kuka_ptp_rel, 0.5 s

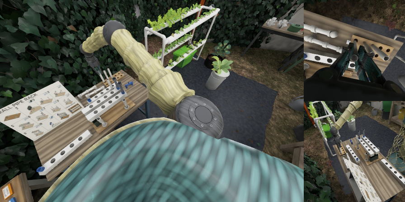R joints 100 20 27 46 -35 -60 11, 997 -374 175, 1 0 -100, -12 -99 0, 15. Torso joints 797. Base. Camera 94 -58 853, 33 -44 -83, -80 -60 0

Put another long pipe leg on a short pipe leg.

PTP_REL {A1 12.12, A2 -0.76, A3 -3.39, A4 20.92, A5 -1.86, A6 6.66, A7 11.14}
GRIP(0.4)
